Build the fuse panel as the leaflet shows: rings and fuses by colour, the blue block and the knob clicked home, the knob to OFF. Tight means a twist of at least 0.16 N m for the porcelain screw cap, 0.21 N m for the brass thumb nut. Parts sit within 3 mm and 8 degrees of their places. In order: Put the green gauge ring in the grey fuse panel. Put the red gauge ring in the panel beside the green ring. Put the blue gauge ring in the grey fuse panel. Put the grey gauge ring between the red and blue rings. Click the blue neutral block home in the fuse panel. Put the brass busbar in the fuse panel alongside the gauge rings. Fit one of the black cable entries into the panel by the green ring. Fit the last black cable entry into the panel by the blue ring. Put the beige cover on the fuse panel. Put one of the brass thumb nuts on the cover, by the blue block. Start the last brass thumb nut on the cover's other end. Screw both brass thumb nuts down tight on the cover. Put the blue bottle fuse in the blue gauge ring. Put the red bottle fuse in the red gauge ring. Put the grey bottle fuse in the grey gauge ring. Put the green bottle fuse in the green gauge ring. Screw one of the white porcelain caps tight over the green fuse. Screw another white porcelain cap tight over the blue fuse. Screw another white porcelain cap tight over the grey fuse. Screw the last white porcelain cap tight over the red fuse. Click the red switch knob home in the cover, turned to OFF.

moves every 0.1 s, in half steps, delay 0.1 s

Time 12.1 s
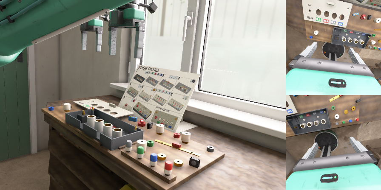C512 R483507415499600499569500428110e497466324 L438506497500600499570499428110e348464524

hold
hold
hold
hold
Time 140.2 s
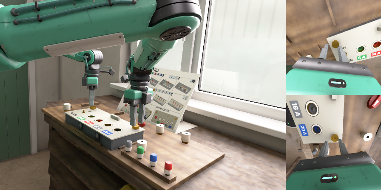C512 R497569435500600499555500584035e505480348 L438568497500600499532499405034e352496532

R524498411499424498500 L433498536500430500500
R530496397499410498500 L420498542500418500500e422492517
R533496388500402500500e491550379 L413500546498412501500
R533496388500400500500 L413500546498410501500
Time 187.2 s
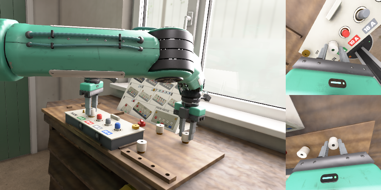C512 R544581444501600499569499428032e507501361 L446570468500600500486500401039e373497523

L498498501500386500500e502496499
L498498501500384500500
L497498500500384500500
L497498500500384500500e503494497
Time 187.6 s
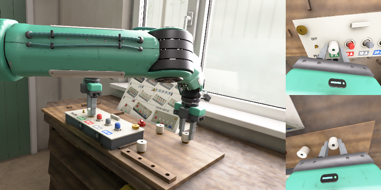C512 R544581444501600499569499428032e507501361 L446570468500600499567500426039e373496522

L497498500502384499500
L499498498500384497500
L497498500499384498500e503496497
L497498500500384500500
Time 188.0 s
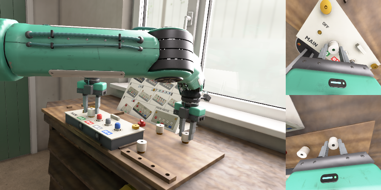C512 R544581444501600499569499428032e507501361 L446570468500600499600500504039e373494522

L497498500500384500500
L497500500500386500500e503494497
L498498501500386500500
L497498500500384500500
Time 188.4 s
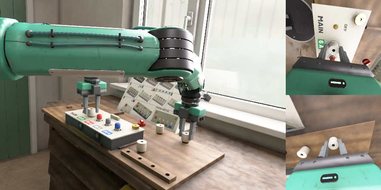C512 R544581444501600499569499428032e507501361 L447570468500600499562501579039e373492522

L497498500500384500500e500488497
L497498500502384499500
L499498498502384499500
L497498500500384500500
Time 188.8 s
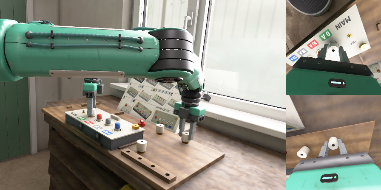C512 R544581444501600499569499428032e507501361 L447570468500600500479501598039e374489521

L497498500500386500500e506490495
L497498500500390500500
L497498500500410500500
L497498500500438500484
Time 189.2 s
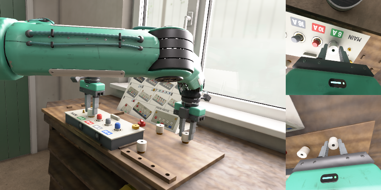C512 R544581444501600500569499428032e507501361 L446570468500600499416501554039e374487520

L498498501500468500500
hold
hold
hold
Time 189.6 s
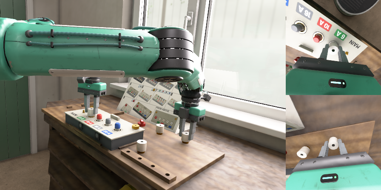C512 R544581444501600499569499428032e507501361 L447569468500600499409501541032e374487520

hold
L498498501502528499500
L498498501502560499500
L498498501500586500500e498506501
L498498501500602500500
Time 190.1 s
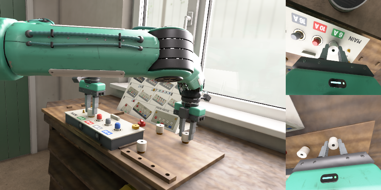C512 R544581444501600499569499428032e507501361 L446570468500600499431501573032e374487520

L497498500500610500500
L497498500500612500500
L497498500500612500500
L499498498499612498500e500512503
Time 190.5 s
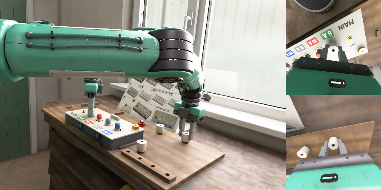C512 R544581444501600499569499428032e507502361 L446570468500600500508500600032e373491521

L499498498499612498500
L499498498500612500500
L499498498500612500500
L497498497499612498500
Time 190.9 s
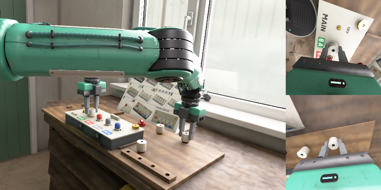C512 R544581444501600499569499428032e507501361 L446570468500600500580500560032e373493522

L497498497500612500500e503510500
L497498497500612500500
L497498497498612501500
L497498497498612501500
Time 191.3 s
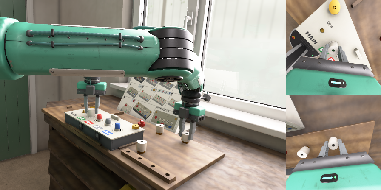C512 R544581444501600499569499428032e507501361 L447570468501600500598499481032e373495522

L495498497498612501500e498506501
L495498497498612501500
L495498497500612500500
L495498497500612500500
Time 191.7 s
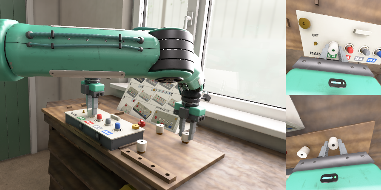C512 R544581444501600499569499428032e507501361 L447570468501600500551499414032e373496522

L495498497500610500500
L493498498500608500500e500502500
L494498500500594500500
L494498500501572502500
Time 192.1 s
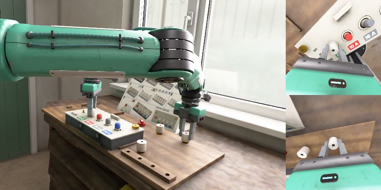C512 R544581444501600500569499428032e507501361 L447570468501600499475500403032e372497523

L494498500501540502500
hold
hold
L494498500500482500510
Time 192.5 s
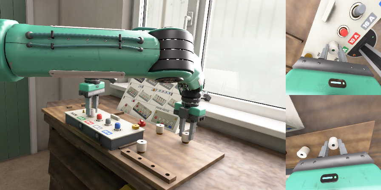C512 R544581444501600499569499428032e507501361 L447570468501600499458500409032e373497523

L494498500500460500508
L496498501500428500500
L497498500500400500500
L497498500500386500500e502492499
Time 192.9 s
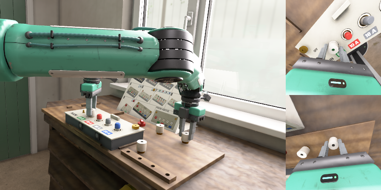C512 R544581444501600499569499428032e507501361 L446570468501600499508499400040e372497523

L497498500500384500500
L497498500500384500500
L497500500500384500500
L498498501500384500500e503494497
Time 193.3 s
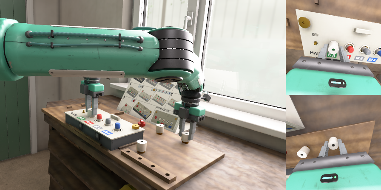C512 R544581444501600499569499428032e507501361 L446570468500600500582500442040e373496522

L497498500500384500500
L497498500499384498500
L497500500499384498500e503496497
L497498500500384500500
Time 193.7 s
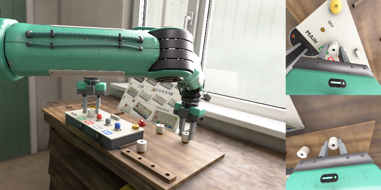C512 R544581444501600499569499428032e507501361 L446570468500600499597500526040e373494522

L497498500500384500500
L497498500500384500500e505494496
L497498500500384500500
L497498500502384499500
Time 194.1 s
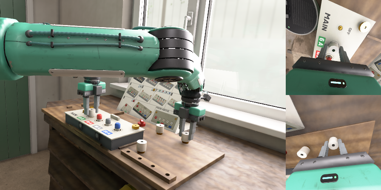C512 R544581444501600499569499428032e507501361 L446570468500600499542501591040e373492522

L497498500500384500500e502486496
L497498500500386500500
L499498498500384500500
L499498498500384500500
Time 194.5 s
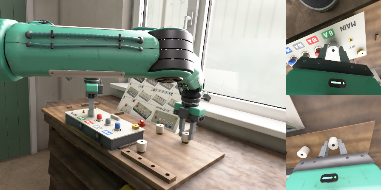C512 R544581444501600499569499428032e507501361 L447570468500600499457501590040e374489521

L497498500500388500500
L497498500500412500500
L497498500500440500483e506494495
L498498501500468500500
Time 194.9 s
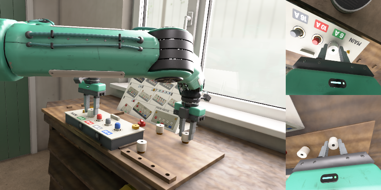C512 R544581444501600499569499428032e507501361 L446570468500600499411501545039e374487520

hold
hold
hold
hold
L497498500500528500500
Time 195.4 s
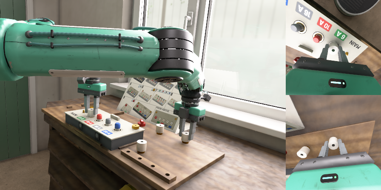C512 R544581444501600499569499428032e507501361 L447570468500600499409501541032e374487520

L497498500500560500500
L497498500500586500500
L498498501500604500500
L498498501500612500500e501512502
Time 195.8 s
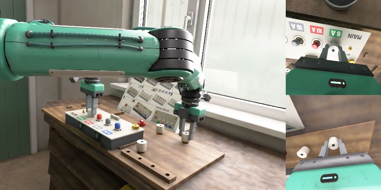C512 R544581444501600499569499428032e507501361 L446570468500600499448501585032e374489521

L497498500500614500500
L497498500499614498500
L499498498499614498500
L499498498500614500500e503510500
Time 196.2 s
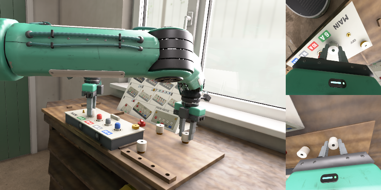C512 R544581444501600499569499428032e507501361 L446570468500600500530500595032e373492521

L499498498500616500500
L499498498499614498500
L497498497499614498500
L497498497500614500500e498506501
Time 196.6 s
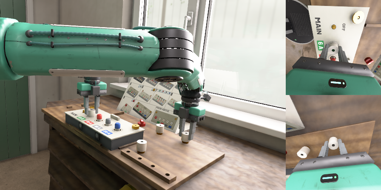C512 R544581444501600499569499428032e507501361 L447570468501600500592500539032e373494522

L497498497500614500500
L497498497500614500500
L497498497500614500500
L495498497500614500500
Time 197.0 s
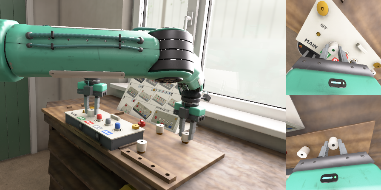C512 R544581444501600499569499428032e507501361 L447571468501600500590499456032e373496522

L495498497498614501500e503508500
L495498497498616501500
L495498497500614500500
L497498500500598500500
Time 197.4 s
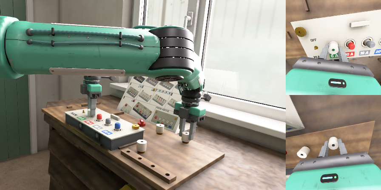C512 R544581444501600499569499428032e507501361 L446571468500600499527499404033e373497523

L499498498500576500500
L499498498500544500500
hold
L497498500500506500500
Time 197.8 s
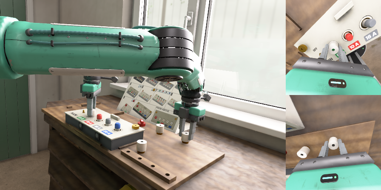C512 R544581444501600499569499428032e507501361 L447571468500600499492499400032e373498523

hold
hold
L497498500500502500510
L497498500500502500508
hold
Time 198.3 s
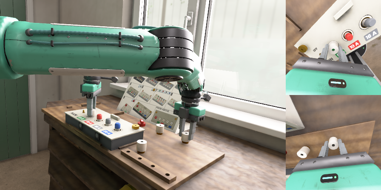C512 R544581444501600499569499428032e507501361 L447571468500600499491499400042e373498523

hold
hold
hold
R494488500500498500500 L497484500
R490474498500496500500 L496464501
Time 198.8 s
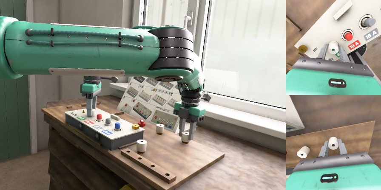C512 R544581444501600499569499428032e507501361 L447569468500600499491499400040e373497523

R479446497500492500500 L491434508e483460504
R462424496500488500500 L482416516500496500500
R440416491499478498500e499456480 L468428530500492500500
R421422488497470500500 L454456548499490498500
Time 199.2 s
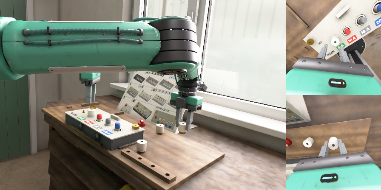C512 R536567443501600500576499435032e507493356 L443555471500600500494500400040e366488525

R401450490498464501500 L438484566500488500500
R388476486498458501500 L426496582500484500500
R379492482498454501500 L417500590500482500500
R377498482498452501500e498492486 L411500595500482500500e386506530
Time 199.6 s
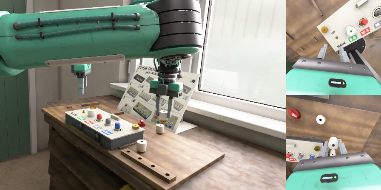C512 R514560440501600499592498461032e507489348 L428553489501600499505499400040e345489533

R377500482498452501500e499492496 L409500597500482503500e384506521
R382500483500456503500e498494501 L412500594498480501500e385510514
R396500484500462503500 L421500583500482500500
R413500488498466501500 L432500571501486502500
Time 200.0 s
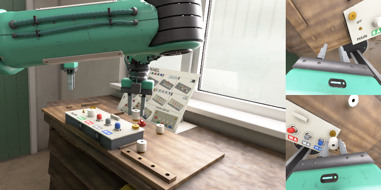C512 R489560437501600499600499493032e506487347 L410553509501600499519498402040e320491536

R434502491500474500500 L451500553501490502500
R455502494500482500500 L466500537501492502500
R475506495500490503500 L480498520
R489510496 L491498508
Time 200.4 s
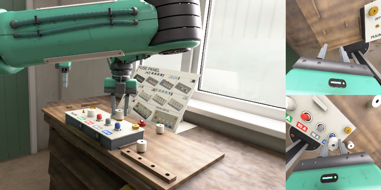C512 R479561436501600499600499507032e506487349 L401553518501600499524499403040e310493536

hold
hold
L499498498
hold
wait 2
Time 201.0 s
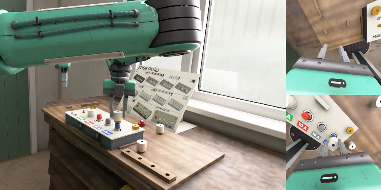C512 R478562435500600499600500508032e507488349 L401553519500600499524499403040e309493536

R500500497 L500498497
hold
R500500497 L500498497
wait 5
R500502500
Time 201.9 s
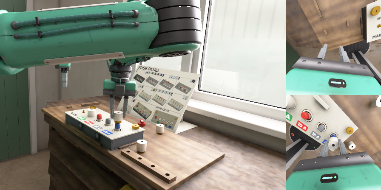C512 R479562435500600499600500508032e507488349 L402553518500600499524499403040e310493536

R498504501
R498506501
R500508500
R499512498
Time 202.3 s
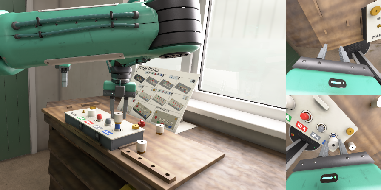C512 R479564436500600499600500508032e507489350 L402553518500600499524499403040e310493536

R499514498
R499514498
R499516498
R499516498
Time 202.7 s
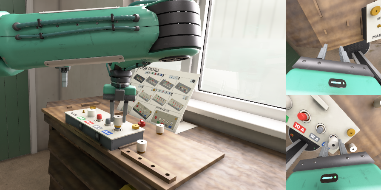C512 R479568436500600499600500508032e507491350 L402553518500600499524499403040e310493536

R500514497
R500508497e500498506
R499504498
hold
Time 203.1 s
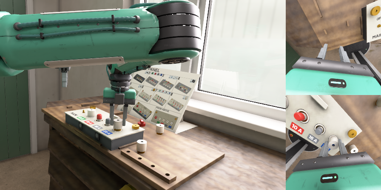C512 R479570436500600499600500508033e507491351 L402553518500600499524499403040e310492536

hold
hold
R500500497502528499500
R499500498502560499500
R499500498499588498500
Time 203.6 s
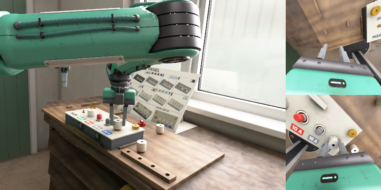C512 R479570436500600499600500493032e507491351 L401553518500600499524499403040e310493536

R499500498499604498500e500494506
R499500498500612500500
R499500498500614500500
R499500498499614498500e500496506
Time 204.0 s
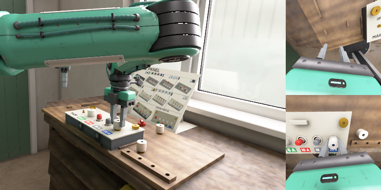C512 R479570436500600499566499425032e507491351 L402553518500600499524499403040e310493536

R499500498499616498500
R499500498500616500500e498494507
R499500498500614500500
R499500498499614498500
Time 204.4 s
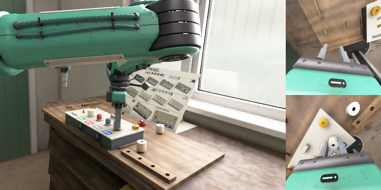C512 R479571436500600499485499401032e507489351 L402553518500600499524499403040e310493536

R499500498500614500500e498496510
R497500500500616500500
R497500500500616500500
R500500500500614500500e500498506
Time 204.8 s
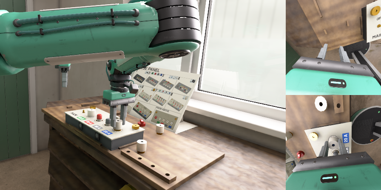C512 R479571436501600499415500448032e507488352 L402553518500600499524499403040e310493536

R500500500500614500500
R500500500500614500500
R500500500500614500500e498494507
R500500500500616500500
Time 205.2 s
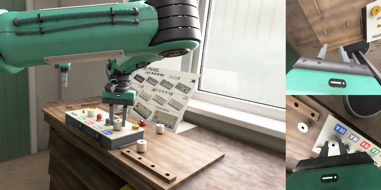C512 R479571436501600499405501530032e506487352 L401553518500600499524499403040e310493536

R500500500500616500500
R500500500500614500500e500494503
R500500500500614500500
R500500500500614500500
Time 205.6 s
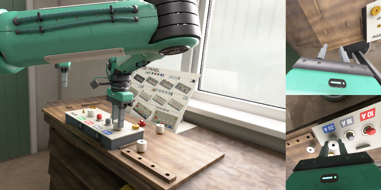C512 R479571436500600499461501592032e506486352 L402553518500600499524499403040e310493536

R500500500502616499500e498492504
R500500500500616500500
R500500500500612500500
R499500498500596500500
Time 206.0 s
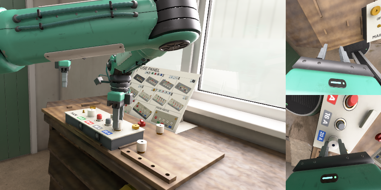C512 R479571436500600499545501589032e506485353 L401553518500600499524499403040e310493536

R499500498500574500500
R499500498500540500500e498494507
R499500498500514500500
hold
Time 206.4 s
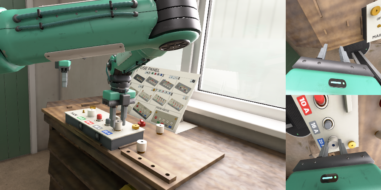C512 R479571436500600499579500561032e506484353 L402553518500600499524499403040e310493536

hold
R499500498500482500510
R499500498500462500507
R499498498500432500500
